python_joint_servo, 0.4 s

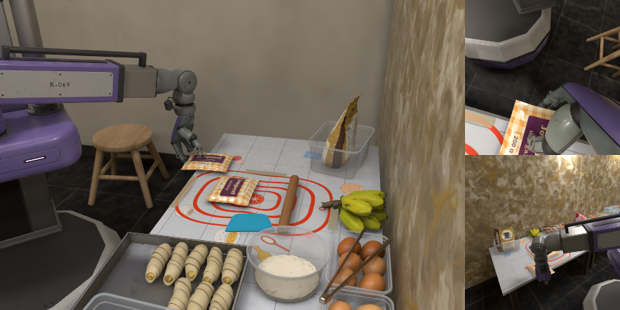R joints -97 79 79 -6 -82 -107, 39 536 15, 63 23 -74, -65 -37 -66, 47, tips 15 17 122, 24 78 123, 6 78 123, -9 31 78, -18 32 70. Torso joints 269. Camera 1119 85 589, -79 43 -44, 49 87 -3
arm.servo_j([-1.699, 1.372, 0.079, -0.105, -1.425, -1.866])
arm.gripper.move(0.047)
arm.move_thumb(0.015, 0.017, 0.122)
arm.move_index(0.024, 0.078, 0.123)
arm.move_middle(0.006, 0.078, 0.123)
arm.move_ring(-0.009, 0.031, 0.078)
arm.move_little(-0.018, 0.032, 0.070)
torso.move(0.269)

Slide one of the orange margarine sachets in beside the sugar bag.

arm.servo_j([-1.691, 1.365, 0.080, -0.141, -1.398, -1.866])
arm.gripper.move(0.038)
arm.move_thumb(0.015, 0.021, 0.122)
arm.move_index(0.024, 0.073, 0.123)
arm.move_middle(0.006, 0.073, 0.123)
arm.move_ring(-0.009, 0.032, 0.078)
arm.move_little(-0.017, 0.033, 0.070)
